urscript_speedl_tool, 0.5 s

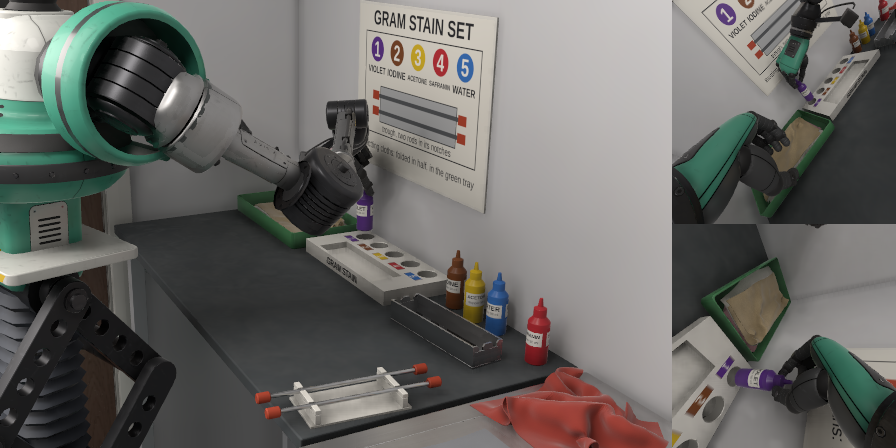R 62 446 1622, 50 82 27, -47 -1 88, 5, tips 15 32 124, 15 60 125, 7 45 62, -10 43 56, -22 42 51. L -210 406 1699, 24 97 0, -97 24 -1, 34, tips 15 -23 124, 21 -72 125, 4 -72 125, -13 -72 122, -27 -74 109. Base. Camera 1422, 0 31 95, 100 -1 0

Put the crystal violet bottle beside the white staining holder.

speedl(in_tool([0.010, 0.000, 0.017, 0.00, -0.01, 0.02]), a=5) # right
rq_move(255) # right
set_thumb([0.000, 0.000, 0.000]) # right
set_index([0.000, 0.000, 0.000]) # right
set_middle([0.000, 0.000, 0.000]) # right
set_ring([0.000, 0.000, 0.000]) # right
set_little([0.000, 0.000, 0.000]) # right
speedl(in_tool([0.000, 0.000, 0.000, 0.00, 0.00, 0.00]), a=5) # left
rq_move(165) # left
set_thumb([0.000, 0.000, 0.000]) # left
set_index([0.000, 0.000, 0.000]) # left
set_middle([0.000, 0.000, 0.000]) # left
set_ring([0.000, 0.000, 0.000]) # left
set_little([0.000, 0.000, 0.000]) # left
set_base([0.000, 0.000, 0.000])
